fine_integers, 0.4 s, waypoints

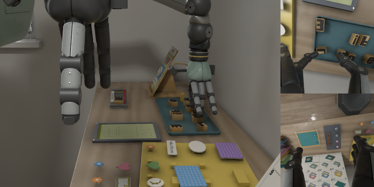R 366 -483 291, 0 0 -100, 0 100 0, 126, tips 0 -75 145, 23 74 147, 0 74 147, -23 74 147. L 626 125 81, -1 -3 -100, -15 99 -3, 45, tips 0 32 144, 23 -100 132, 0 -31 146, -23 -101 131. Base. Camera 434 -887 398, 1 96 -26, 100 -1 1
36588,-48316,29068,-2,-31393,-32,12610,0,-7530,14509,2303,7363,14674,0,7363,14674,-2303,7363,14674,62641,12484,8134,2331,-31246,468,4493,0,3213,14443,2303,-9962,13185,0,-3051,14639,-2303,-10115,13052,0,0,0

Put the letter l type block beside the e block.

36580,-48266,29078,5,-31401,-29,12610,0,-7529,14510,2303,7360,14675,0,7360,14675,-2303,7360,14675,64703,10503,6804,4240,-31169,422,4530,0,3244,14445,2303,-10323,12820,0,-3070,14637,-2303,-10287,12889,-10,-49,-2
